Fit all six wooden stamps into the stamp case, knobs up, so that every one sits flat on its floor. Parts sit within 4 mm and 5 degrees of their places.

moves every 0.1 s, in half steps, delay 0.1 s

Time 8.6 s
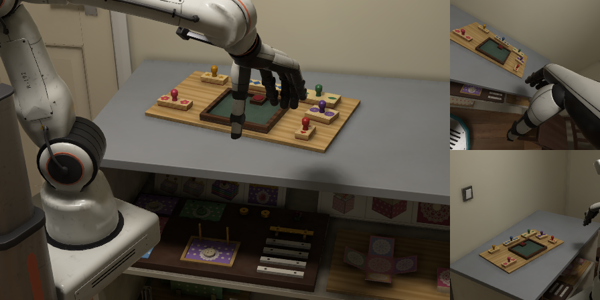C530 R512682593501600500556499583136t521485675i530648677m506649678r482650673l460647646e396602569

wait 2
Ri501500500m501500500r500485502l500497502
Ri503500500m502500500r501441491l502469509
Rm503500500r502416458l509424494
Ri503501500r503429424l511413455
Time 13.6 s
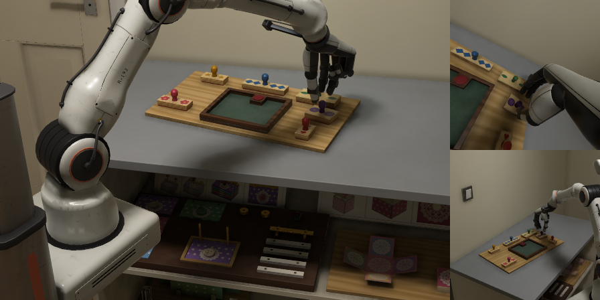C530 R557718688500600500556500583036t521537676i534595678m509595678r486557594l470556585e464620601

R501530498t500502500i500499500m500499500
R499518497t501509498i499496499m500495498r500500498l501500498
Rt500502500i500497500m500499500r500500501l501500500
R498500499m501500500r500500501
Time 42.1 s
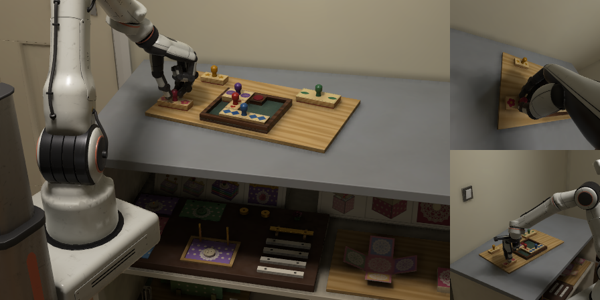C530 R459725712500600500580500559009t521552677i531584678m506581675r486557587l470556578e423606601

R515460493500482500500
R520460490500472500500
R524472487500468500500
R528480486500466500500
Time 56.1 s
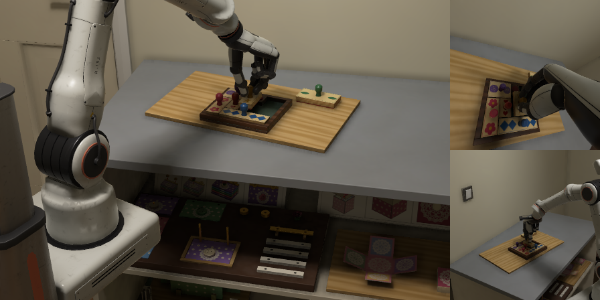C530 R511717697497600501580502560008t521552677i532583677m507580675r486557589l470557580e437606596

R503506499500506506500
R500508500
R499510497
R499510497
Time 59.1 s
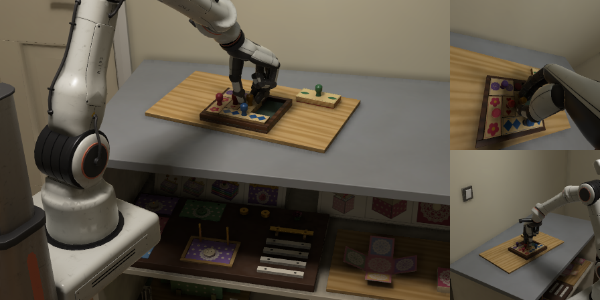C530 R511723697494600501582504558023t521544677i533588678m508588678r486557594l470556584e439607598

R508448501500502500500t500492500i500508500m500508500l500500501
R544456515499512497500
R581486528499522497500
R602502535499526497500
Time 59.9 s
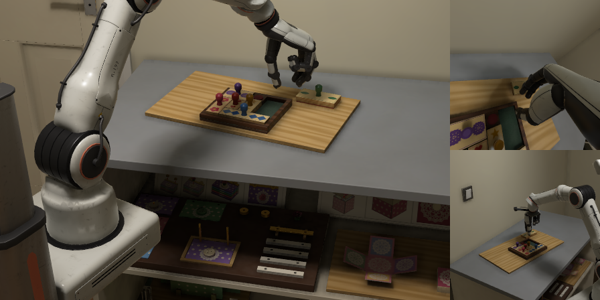C530 R542715708497600500594503533038t521537677i533596678m508596678r486557594l470556585e453620614

R588500528500524494500
R568506523500518494500
R544510515500512494500
R521506505
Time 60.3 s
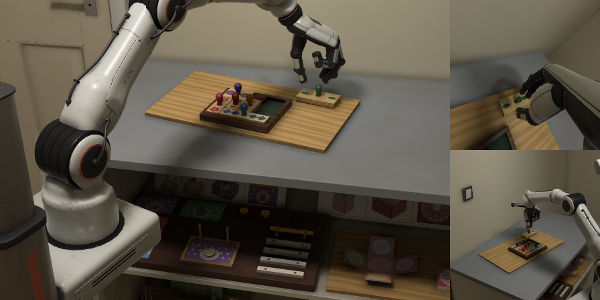C530 R557717713499600499598501520038t521537677i534596678m508596678r486557594l470556585e462633622

hold
hold
R500500500
hold
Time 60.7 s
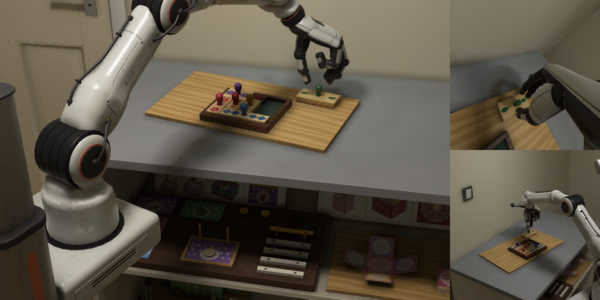C530 R558717713500600500598500519038t521537677i534596678m508596678r486557594l470556585e462633623

hold
hold
R498514499t500505500i500497500m500497500
R497530501t500511500i500491500m500491500
R497536501t500507500i500488500m500488500
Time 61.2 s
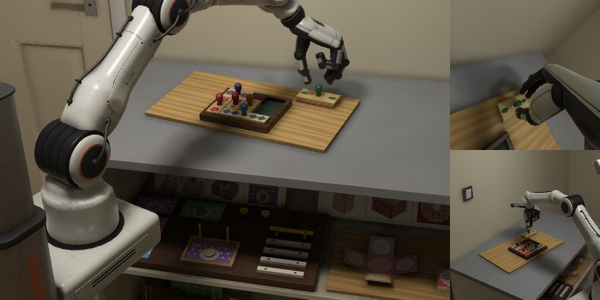C530 R558721713500600500598500519031t521541677i534593678m508593678r486557594l470556585e462634623

R498526499t500505500i500494500m500494500
R499514497i500498500
Rt501507498i500498499m500498498r500500499l500500499
R499500497t501515496i499493498m500493497r500500496l501500496
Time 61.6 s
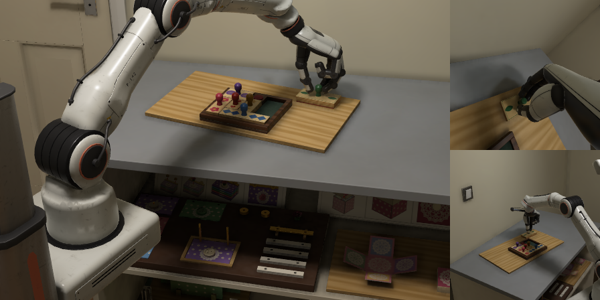C530 R558725713500600500598500519020t521546677i534587678m508587678r486557594l470556585e463635624

Rt502522493i498489497m500489496
Rt501516495i499492498m500492497r500500496l501501496
Rm500492497r500500496l501501496
Rt499506500i497491497m498492497
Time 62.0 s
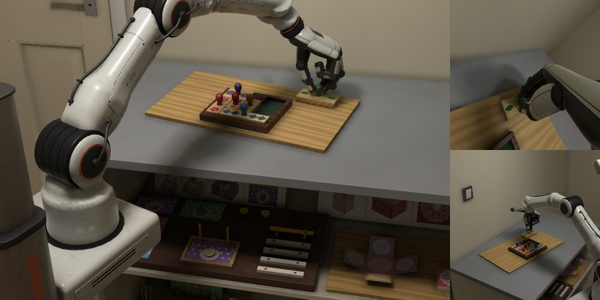C530 R558725713500600500598500519009t522552675i534582677m509584677r486557588l470556579e463635624

Rt501515496i497490496m498490495
hold
Ri498492497m500493496
hold
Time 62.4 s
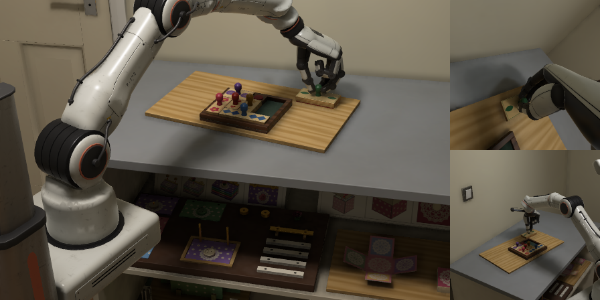C530 R558725713500600500598500519008t522552676i532582677m507581676r486557587l470557578e463635624

hold
Rt501515496i499491497
hold
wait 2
R501480498500492500500
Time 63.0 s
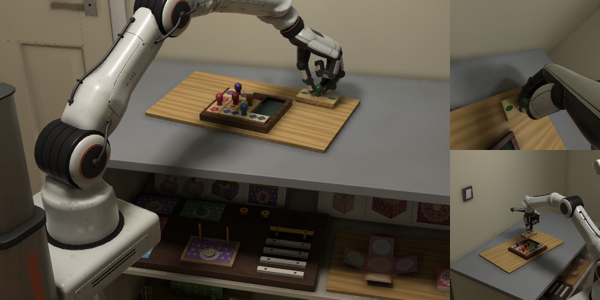C530 R558725713500600500598500519009t521552677i531582677m507582676r486557587l470557578e463635624

R501460498500482500500
R501450498502472501500
R497458497502466501500
R486474491500462500500
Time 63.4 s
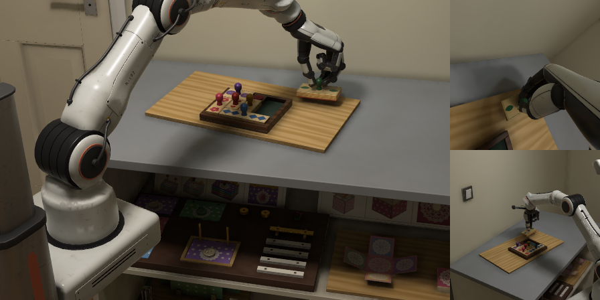C530 R558718713500600500594500535009t521552677i531582677m507582676r486557587l470557578e462631620

R474488485500462500500
R469494481502462501500
R467496480504462501500
R466498482502462501500
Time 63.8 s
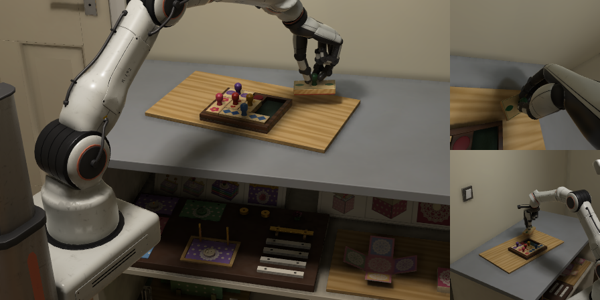C530 R553715711501600499580500560009t521552677i531582677m507582676r486557587l470557578e460624613

R465498479501460503500
R465498479501462503500
R467498480501462503500
R466498482501462503500
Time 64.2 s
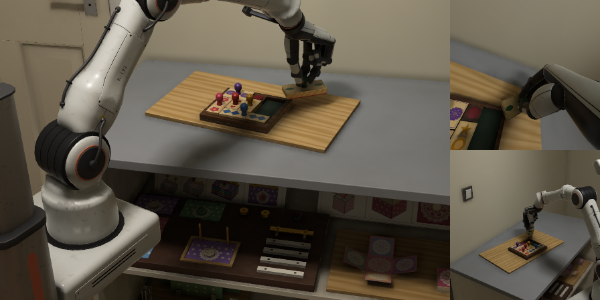C530 R545715707501600500557499582009t521552677i531582677m507582676r486557587l470557578e458619607

R466498482501462503500
R465498479501462503500
R465498479501460503500
R464500481499460504500
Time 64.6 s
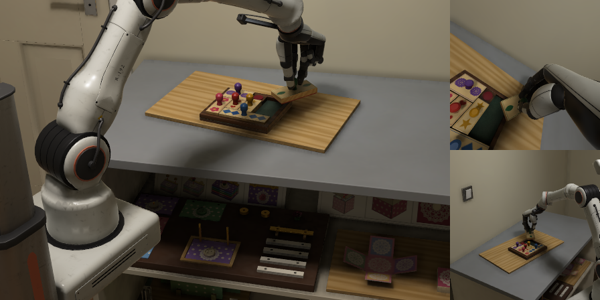C530 R538715704502600501534499594009t521552677i531582677m507582676r486557587l470557578e458617604

R466500482499462504500
R467498480501462504500
R467498480501462504500
R464498481499462502500
